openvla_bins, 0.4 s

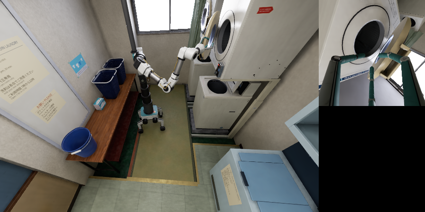R 450 -571 1057, 69 -56 46, -73 -48 49, 49, tips 0 -32 200, 27 15 199, -27 16 200. Base. Camera 1950, -6 -68 -73

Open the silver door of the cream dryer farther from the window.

143 84 146 128 128 128 73 128 128 128 128 128 128 128 128 128 128 128 128
